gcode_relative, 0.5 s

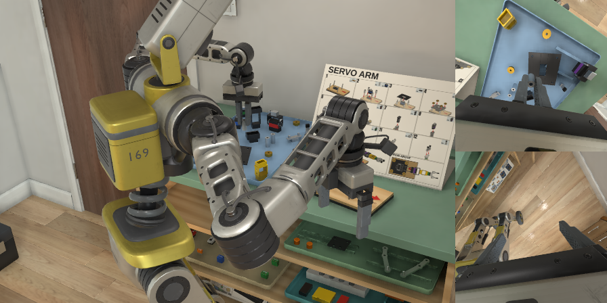R 220 -409 250, 0 0 -100, 0 -100 0, 110. L 369 287 140, 0 0 -100, -70 72 0, 14. Base. Camera -344 -1146 876, 37 81 -46, 90 -44 -6

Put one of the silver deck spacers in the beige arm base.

T2 G91 G1 X62.0 Y-96.9 Z3.3 A-0.1 B0.0 C6.4 S0.1
